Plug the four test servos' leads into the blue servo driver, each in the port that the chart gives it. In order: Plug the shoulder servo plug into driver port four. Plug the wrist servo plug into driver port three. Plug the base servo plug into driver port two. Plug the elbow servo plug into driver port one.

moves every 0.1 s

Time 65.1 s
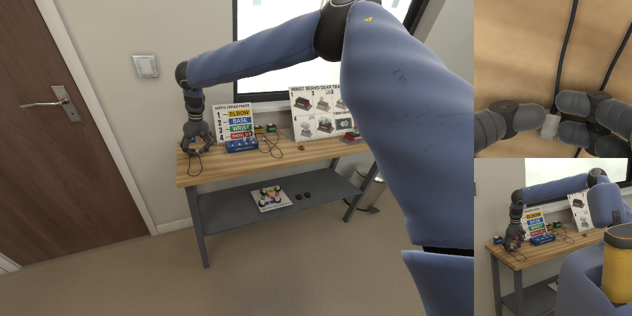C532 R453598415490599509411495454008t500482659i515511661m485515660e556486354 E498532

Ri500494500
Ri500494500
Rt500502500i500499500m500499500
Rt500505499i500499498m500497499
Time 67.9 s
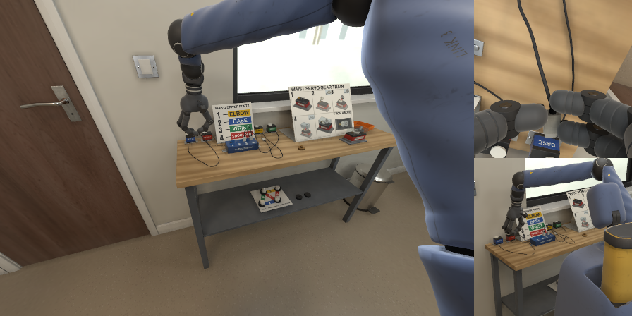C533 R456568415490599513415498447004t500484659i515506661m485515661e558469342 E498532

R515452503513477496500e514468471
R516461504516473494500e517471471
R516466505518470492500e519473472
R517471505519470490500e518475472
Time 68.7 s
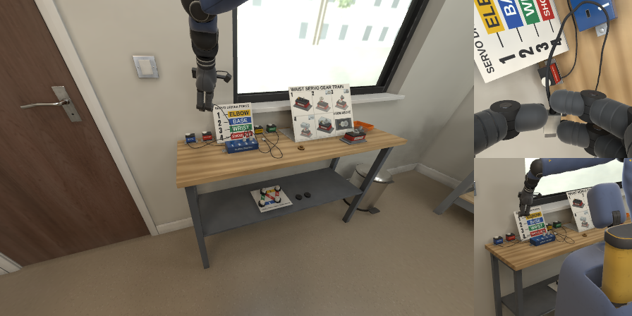C532 R472541422489584553492553415004t500484659i515506661m485515661e571445317 E498532

R519489507521472480500e522496490
R519493507521473477500e522501496
R519496507522475475500e524507504
R518500507522477473500e524513511
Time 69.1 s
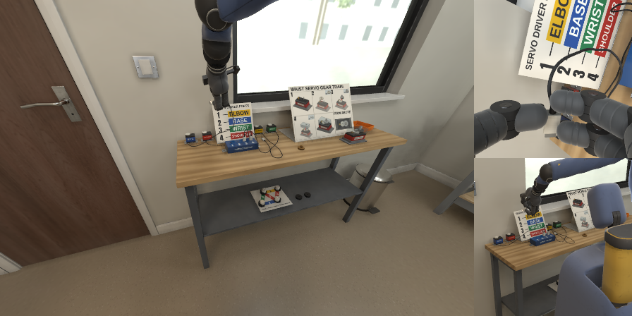C532 R480537426488568573544569443004t500484659i515506661m485515661e581444314 E498532

R518503507522479472500e518510509
R516506506522480470500e514512511
R515509505522482469500e509512513
R515514506521485468500e506517519
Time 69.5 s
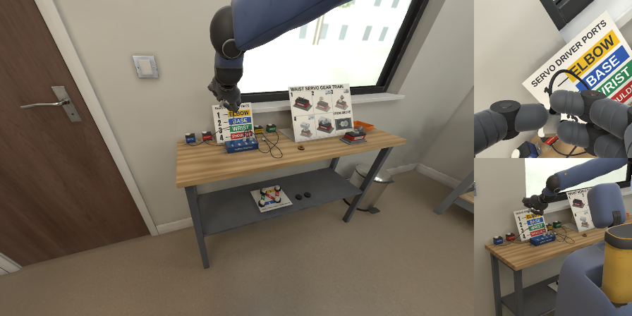C532 R488540430489547588584551484004t500484659i515506661m485515661e587449318 E498532

R515517505521487467500e501517520
R516525505520490468500e501524527
R516531504518493471500e505534536
R516540504512496481500e509540538
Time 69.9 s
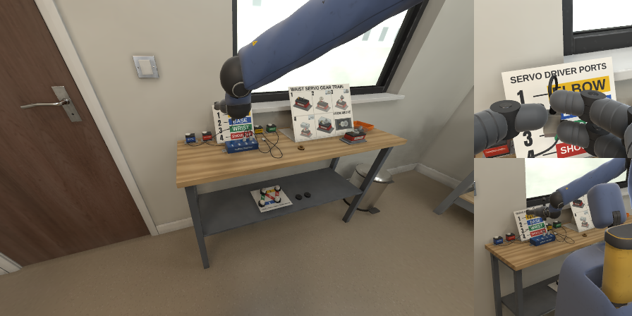C532 R496550432490525596599507508004t500484659i515506661m485515661e589459329 E498532

R514545502506498492500e505535531
R509545497502500497500e508539531
R506540494e510542531
R505534495e504531523
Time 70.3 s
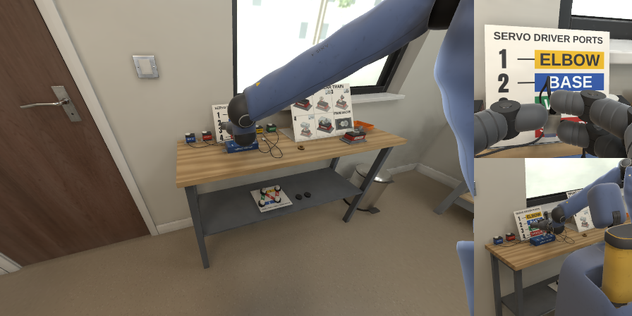C532 R500568432491521597599498510004t500484659i515506661m485515661e593475341 E498532

R502526494e497519515
R500517494501500500500e496512510
R500509496e498508506
R500503497e500504503
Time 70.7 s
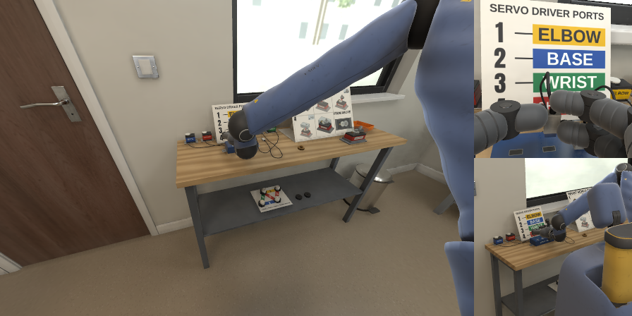C532 R501577430490520597599498510004t500484659i515506660m485515661e591480346 E498532

hold
R499499499
hold
hold
R499501499499499500500e511507501
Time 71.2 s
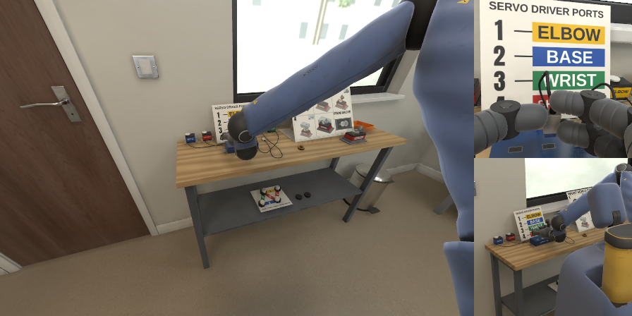C532 R502578430491520597599498510004t500484659i515506660m485515661e591480346 E498532

R499504499498498499500e522513502
R499506499e523516504
R498506499499499499500e516518506
R499504499e511514505
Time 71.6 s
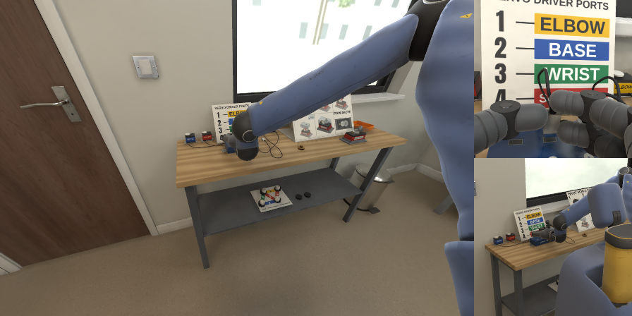C532 R501580430489523597599497512004t500484659i515506660m485515661e597486347 E498532

R499503499e506508503
R499503499
R498502499
R499501499
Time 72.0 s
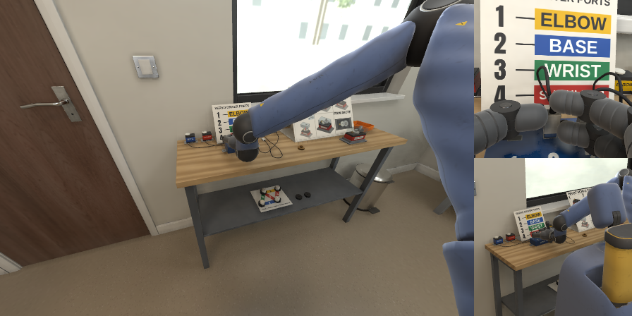C532 R501582430489523597599497512004t500484659i515506660m485515661e598488348 E498532

R499501499
hold
hold
R499502499
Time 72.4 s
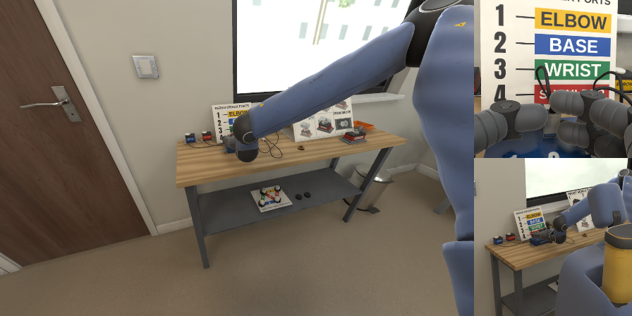C532 R501582430489523597599497512004t500484659i515506660m485515661e598488349 E498532

R499503499t500510494i500492495m500491495
R499505499t500513493i500490494m500489494
R499506499t500513492i500489494
R499508499
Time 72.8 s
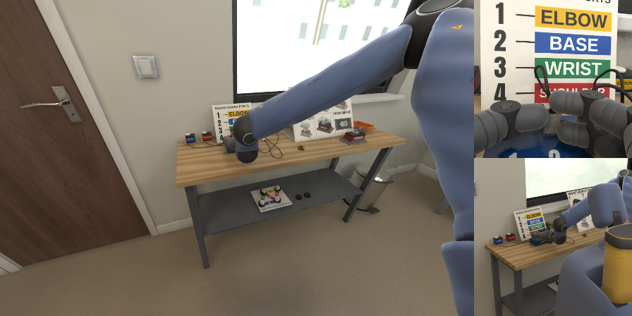C532 R501583431489523597599497512003t500484659i515505660m485515661e598489349 E498532

R499509499m500488494
R499507499
R499508499
hold
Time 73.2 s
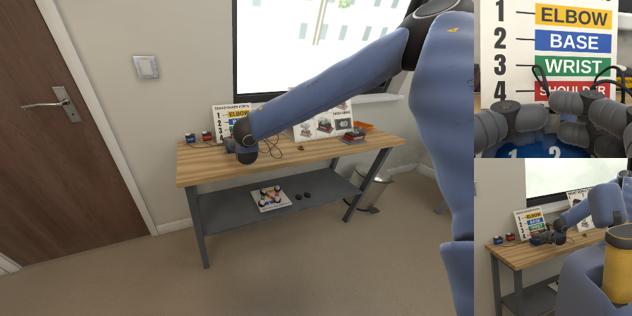C532 R501584431489522597599497512004t500484659i515505660m485515661e597490350 E498532

hold
R499506499t500512493i500492495m500489494
R499505499t500506496i500500498m500495496
R499503499t500499499i500509500m500501499
R499502499t500496500i500512501m500503499
R499501499500500500500i500513501
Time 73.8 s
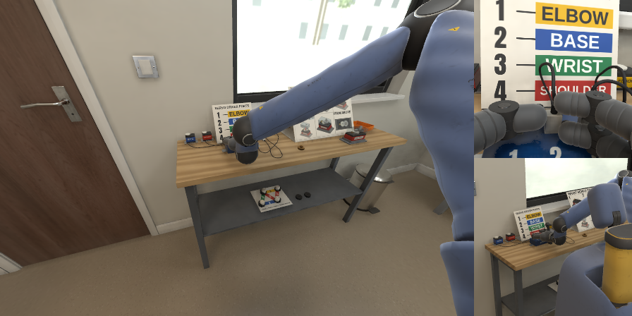C532 R501584430489523597599497512009t500482658i515511658m485517660e597490350 E498532

R500500499i500512502m500503500
Ri500507502m500501500
Ri500500501
R498498498i500498500
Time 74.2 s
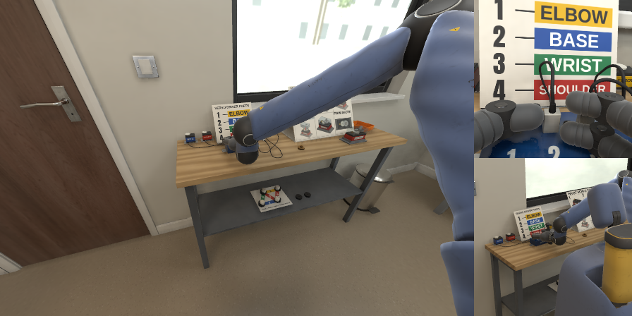C532 R501584430489523597599497512016t500480659i515520661m485518660e598490349 E498532

hold
R499498498
R500497495
R501495490i500499500
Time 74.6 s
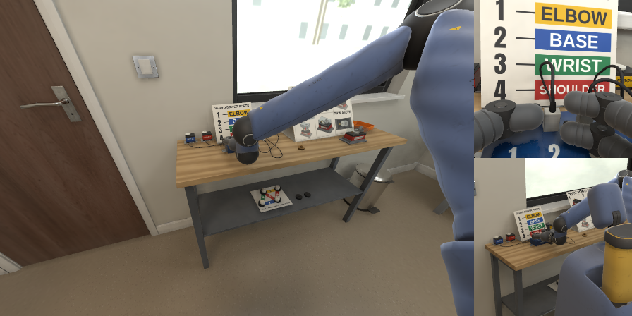C532 R502584429489523597599497512016t500480659i515519660m485518660e598489349 E498532

R503491482
R506487476499500501500e502488492
R513482475496502506500
R518479477491504513500t500496500i500504500m500505500
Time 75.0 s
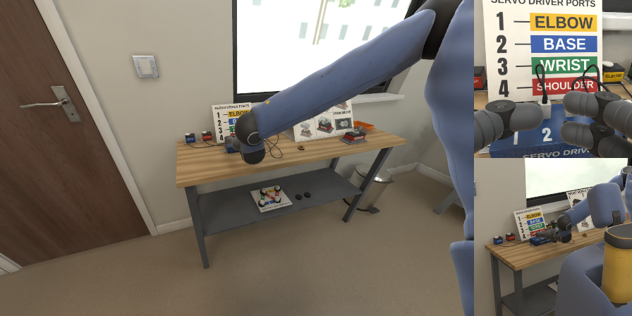C532 R506578419488526596599505511016t500480659i515518660m485518660e600484345 E498532

R519481485485508522500t500495500i500506500m500506500
R517484492481511528500
R514486497479514531500e543503478
R513488500478516530500e536503480
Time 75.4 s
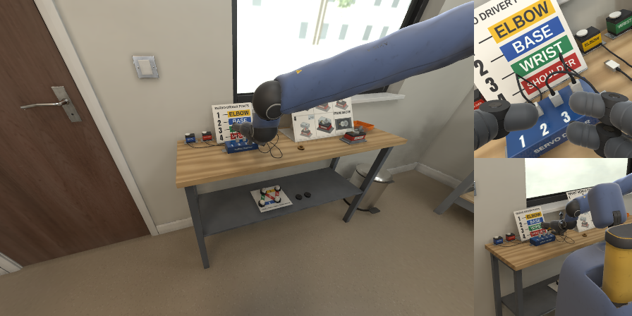C532 R513572416489547587588545486026t500475659i515524660m485524660e618483335 E498532

R513489501478518529500t500499500e530505484
R514490503478520528500e526507488
R514491505479522526500e519507492
R513492506479524524500e513508496
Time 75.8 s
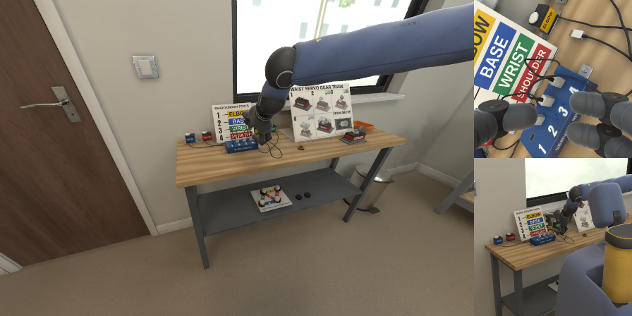C532 R520570418491569572552565445027t500474659i515524660m485524660e628484330 E498532

R513493507479525523500e508507499
R513493509479527521500
R514494510479528518500
R513496511479530516500e489493502
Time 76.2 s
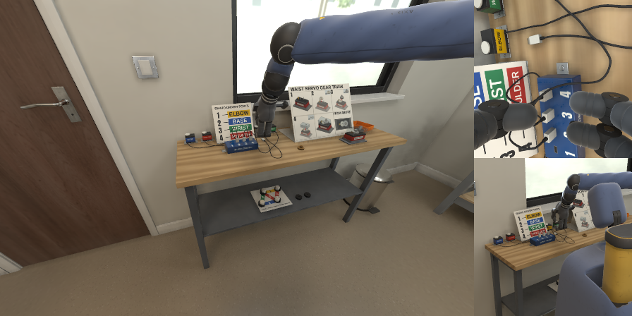C532 R526568421492586550502551414027t500474659i515524660m485524660e630487330 E498532

R512498512480531515500e481483500
R511497512481532512500e477483503
R512499513481533510500e471483506
R512501515481534508500e467486510
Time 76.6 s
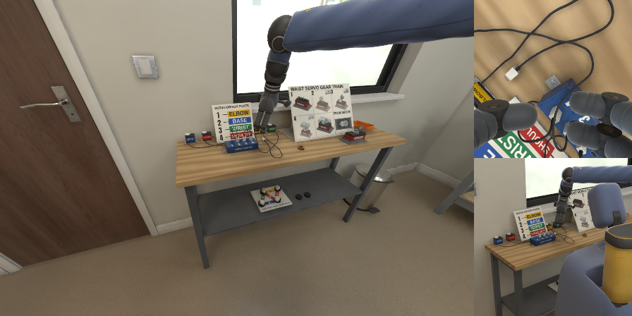C532 R532568427494596526451520415027t500474659i515524660m485524660e620478331 E498532

R512502516481534505500e461489514
R511505518482533503500e455492517
R511510523485530501500e452499522
R512515528487525499500e455512528
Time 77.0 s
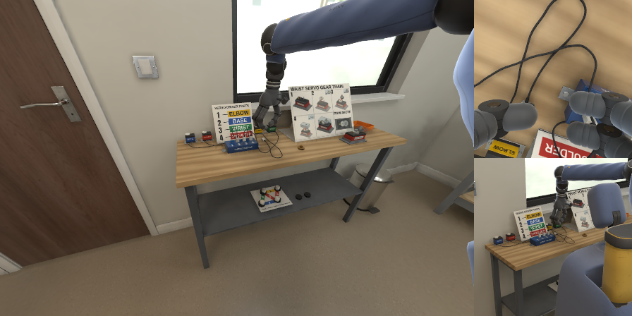C532 R538572436496600502416498446027t500474659i515524660m485524660e602475338 E498532

R509522530493515499500e466521528
R505526529498505499500
R502524522
R499519515
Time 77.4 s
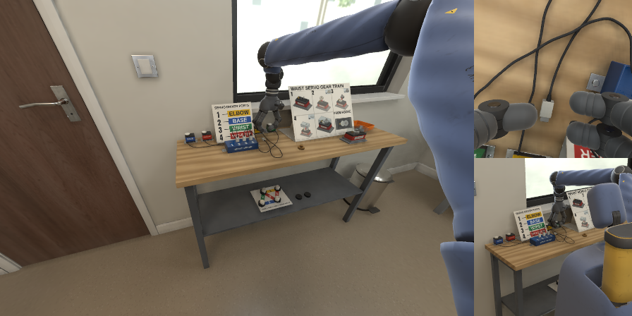C533 R540583447497600497411496454027t500474659i515524660m485524660e591483347 E498532

R497513509
R497507505
R498502502
hold
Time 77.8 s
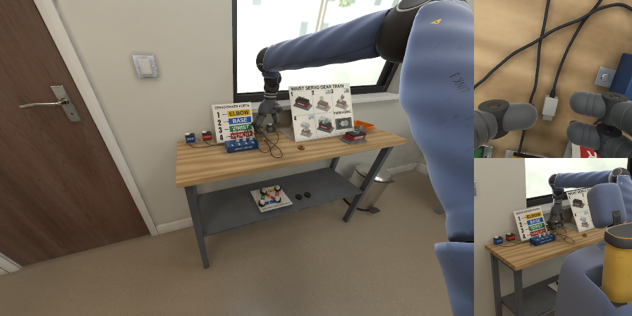C533 R539586449497600498412497453027t500474659i515524660m485524660e589486350 E498532

hold
hold
R500502500500498500500t500501500i500499500
R500507500500497500500t500503499i500498499m500498499
R499513500501497500500t500501500i500499500m500499500
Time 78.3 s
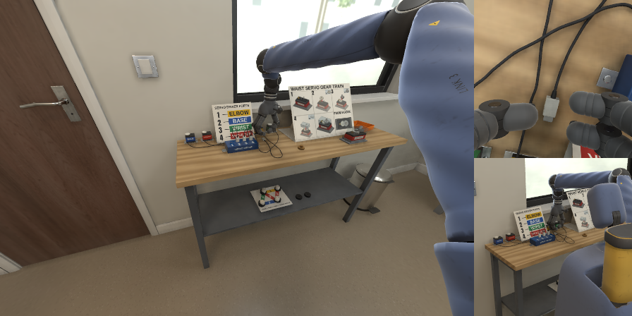C532 R540588450497600498413496451025t500475659i515523660m485523660e589487350 E498532

R499516500t500503499i500498499m500498499
R500516499500499499500t500504498i500496499m500497499
R500513499t500505497i500495498m500496498
R499509499t500499501i500500501m500501501
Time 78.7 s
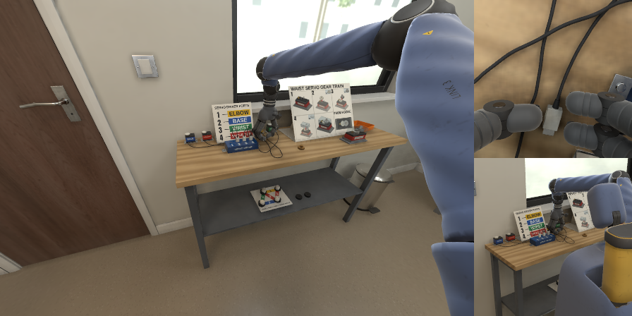C533 R540595450498600498414497449018t500480657i515520659m485520659e590490352 E498532

R499504499t500500501i500499500m500499501
R499501499t500498502i500501501m500501501
Rt500502500i500498500m500498500
Rt500500501i500500501m500500501
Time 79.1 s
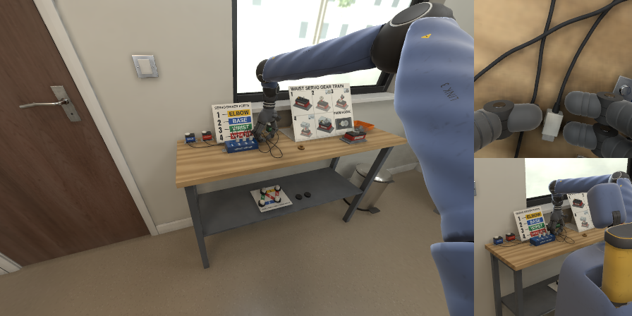C533 R539597450498600498414497449017t500479658i515519660m485520659e591491352 E498532

hold
Rt500501500i500499500m500498500
R498497498500500501500m500498499
R497497498501500501500m500498500
R498499498504500502500t500502499i500498499m500499499
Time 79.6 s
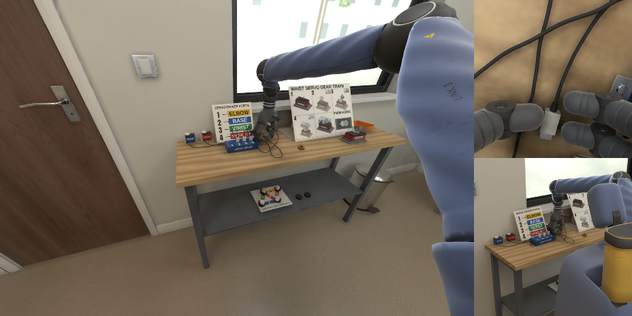C533 R539597450497600500414497449015t500480658i515518660m485518660e592491352 E498532

R499500498507500504500t500499500i500500501m500501500
R500500498508500504500t500501500i500498500m500499500e530503492
R500500499507500503500t500500501i500500501
hold
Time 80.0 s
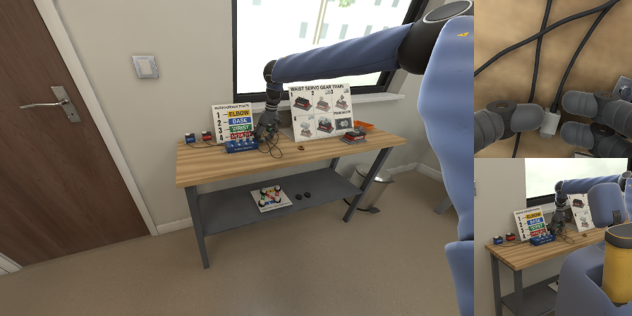C532 R539598450492599510414498449014t500481658i515517660m485518660e603492348 E498532

Ri500501500
R499499499500500501500
Rt500505500i500494500m500496501
Ri500495500
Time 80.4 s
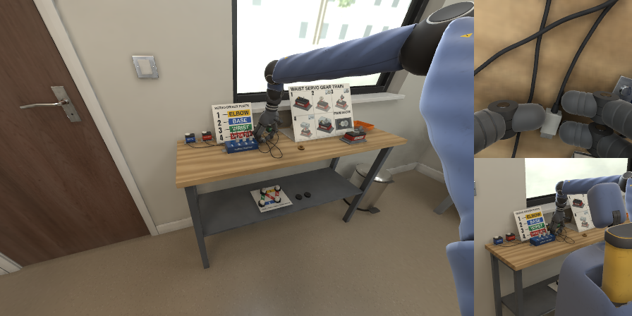C532 R539598450491599510414497449010t500483659i515515661m485516660e604492348 E498532

Rt500505500i500495500m500495500
Rt500499500i500494500m500500499
Ri500494499m500500499
Ri500494499
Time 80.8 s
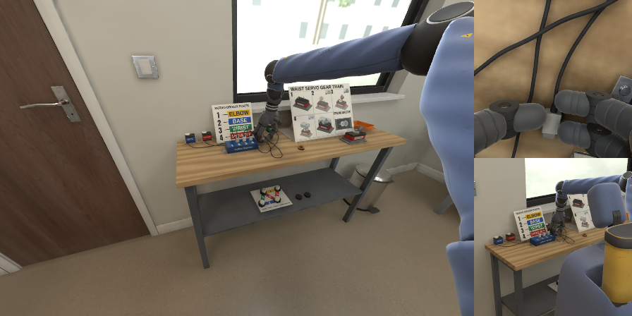C532 R539598450491599510414497449008t500482659i515510661m485515660e604492348 E498532

R500499499i500494499
Ri500494499
Ri500494499
Rt500504498i500498498m500498499
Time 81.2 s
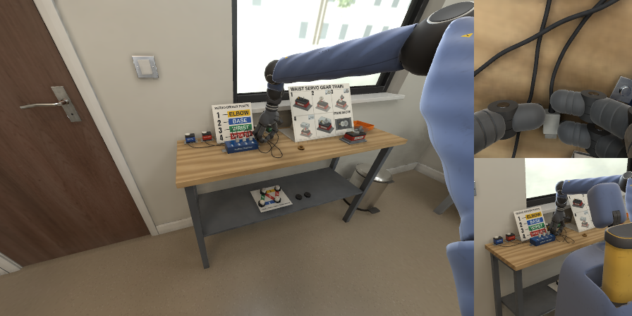C532 R539598450491599510414497449007t500482659i515507661m485515660e605492348 E498532

R499499499t500505498i500498498m500497499
hold
Ri500497498
hold
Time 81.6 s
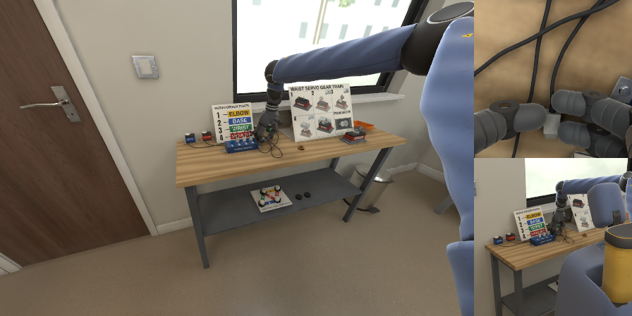C532 R539598450491599510414497449006t500483659i515508661m485515660e605492348 E498532

Rt500504498
hold
hold
R499497499
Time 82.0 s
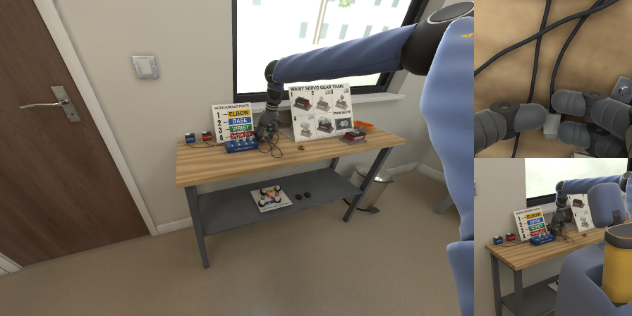C532 R539597450491599510414497449006t500483659i515508661m485515660e605492348 E498532

R499494499
R499491499
R500488499t500504498m500497499
R500487499
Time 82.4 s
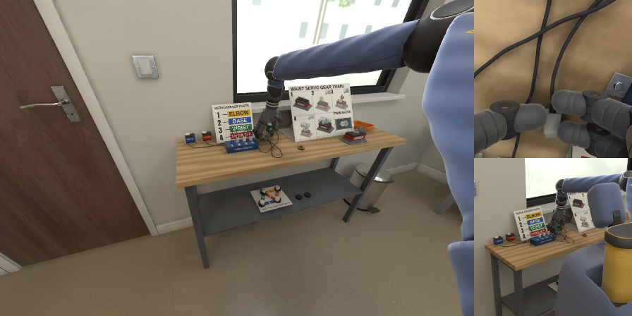C532 R539594449491599510414497449006t500483659i515508661m485515660e604491347 E498532

R499487499t500505497i500495497m500496498
R499488499t500506497m500495498
R499489500i500494497
R499493499t500507497
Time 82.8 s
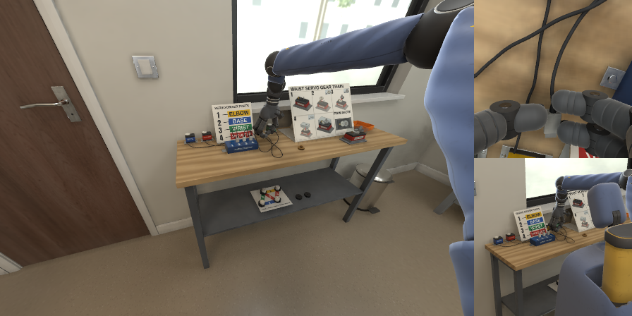C532 R539590450491599510414497449005t500484659i515508661m485515661e604489346 E498532

R499497499m500494497
Ri500493496
hold
R499497498
R499494495
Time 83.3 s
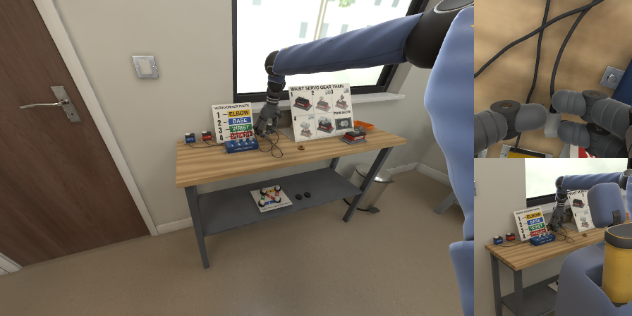C533 R539590449491599510414497449005t500484659i515508661m485515661e603489346 E498532

R500490491501499500500
R498484483503495499500
R494481476506489499500e517485482
R489481472511481498500
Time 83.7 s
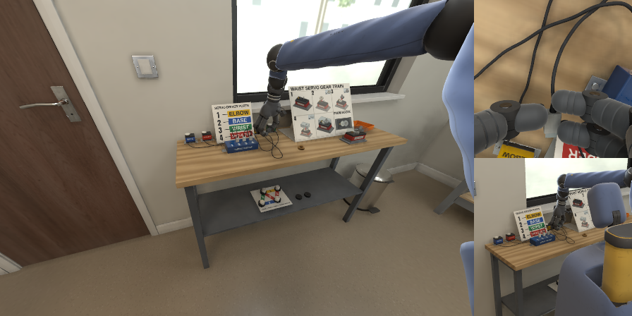C533 R538584443491599514418501442005t500484659i515508661m485515661e609483340 E498532

R487484470515474496500
R486488472518470493500
R485491474520468491500e524487475
R484492475520467489500e519487477
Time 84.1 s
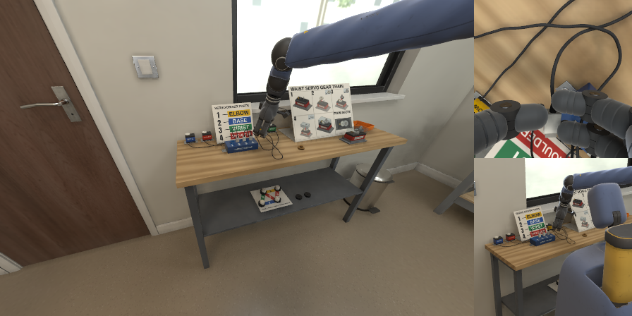C532 R532579432490593536452527417005t500484659i515508661m485515661e620476329 E498532

R484493475520468487500e515488480
R484495476520470485500e514496486
R483496477521471483500e515506494
R482497479521472481500
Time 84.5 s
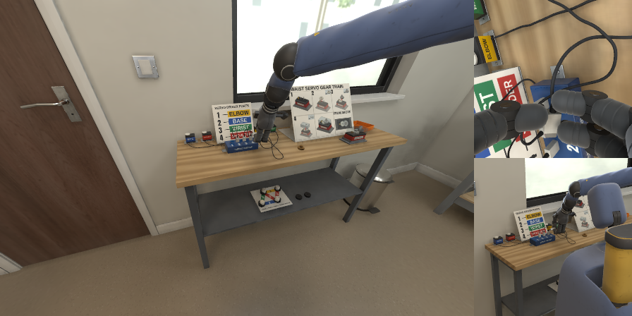C532 R525576423488581558503559419005t500484659i515508661m485515661e625473323 E498532

R482497480521473479500
R481497481521475477500
R481498482522477475500e491504511
R481500485522478473500e485506517
